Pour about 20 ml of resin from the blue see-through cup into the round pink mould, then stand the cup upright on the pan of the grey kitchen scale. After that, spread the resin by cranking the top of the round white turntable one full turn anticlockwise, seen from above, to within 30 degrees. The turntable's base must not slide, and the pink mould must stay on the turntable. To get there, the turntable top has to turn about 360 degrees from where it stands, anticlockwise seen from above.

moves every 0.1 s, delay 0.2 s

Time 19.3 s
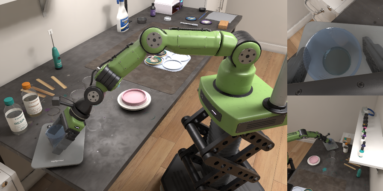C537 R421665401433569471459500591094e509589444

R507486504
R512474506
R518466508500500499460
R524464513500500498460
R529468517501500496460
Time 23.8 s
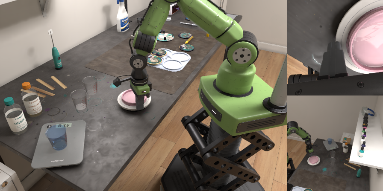C537 R497669452500600500465500594000e524554467

R513502506
R518502510
R523502515
R526502520
R524502526
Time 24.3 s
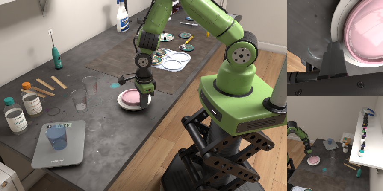C537 R503669457499600501465499594000e527551470

R518502531
R509502533
R500502535
R492502534
R486502533
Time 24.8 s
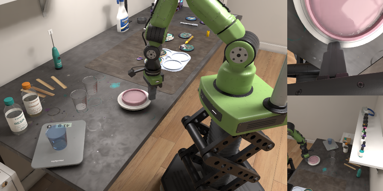C537 R510669473500600500464500593000e532550480

R481502530
R477502526
R472502519
R469502512
R467502503
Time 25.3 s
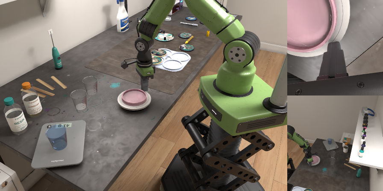C537 R499669488500600500465500594000e532554486

R467501496
R468501490
R469502486
R470502483
R474502479
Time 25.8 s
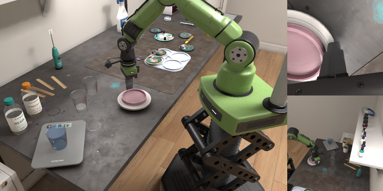C537 R481669486500600500465500593000e524562482

R479502473
R485501469
R493502466
R501502465
R508502465
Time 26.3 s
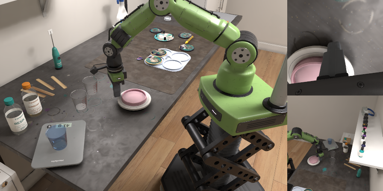C537 R471669472500600500465500594000e518566472

R514502467
R519502469
R522502472
R527502476
R530502481
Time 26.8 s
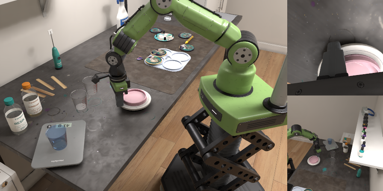C537 R478669455500600501465500594000e519562466

R529502489
R526501496
R520501499
R513501500
R508501499
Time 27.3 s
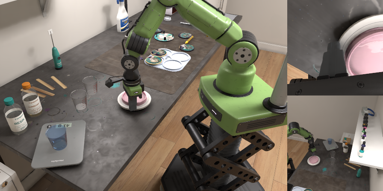C537 R491669451500600501465499594000e522556466

R504501499
hold
hold
R502495499
R502487499499500500540
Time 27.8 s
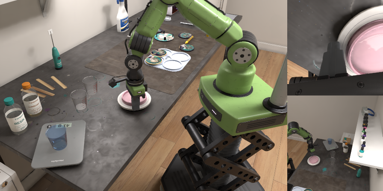C537 R493669451500600500465500594000e523555467

R502474500499500503540
R502464500498500506540
R504459499496500511540
R505460499494500515540
R505462499493500516540
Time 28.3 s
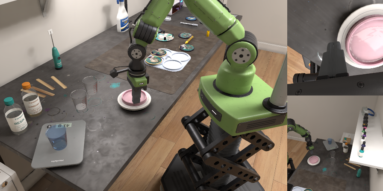C537 R494655451491600497465499594013e533543468

R505466499494500514540
R504475500496500510540
R502485500497500506537
R501492500
hold
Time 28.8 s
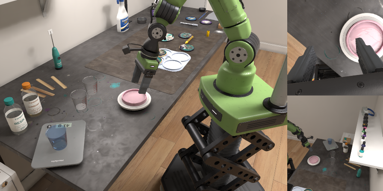C537 R496639450469594489465500594085e550531469

hold
hold
hold
hold
R501499501
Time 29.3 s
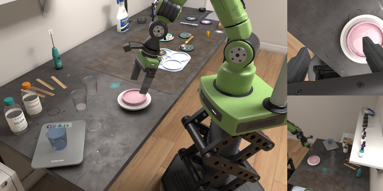C537 R496639450468594488465500594094e551531469

hold
hold
hold
hold
hold
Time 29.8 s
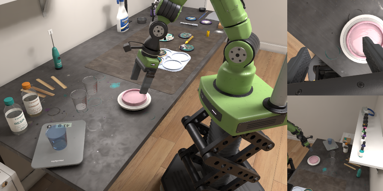C537 R496639450468594488465500594094e551531469

hold
hold
hold
hold
hold
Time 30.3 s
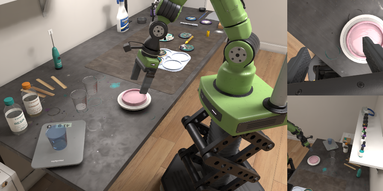C537 R496639450468594488465500594094e551531469

hold
hold
hold
hold
hold
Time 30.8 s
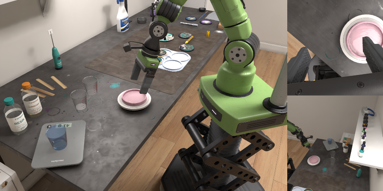C537 R496639450468594488465500594094e551531469

done
